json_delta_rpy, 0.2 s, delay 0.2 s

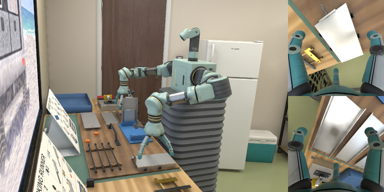R 394 -317 103, 0 0 -100, 100 1 0, 142, tips 0 -85 145, 73 42 145, -73 43 145. L 431 419 85, 1 0 -100, -2 -100 0, 142, tips 0 89 143, 77 -44 143, -77 -45 143. Base. Camera 831 1426 611, -31 -92 -23, -95 31 4

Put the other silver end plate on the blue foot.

{"left": {"position": {"x": -0.2, "y": -0.4, "z": -4.9}}}
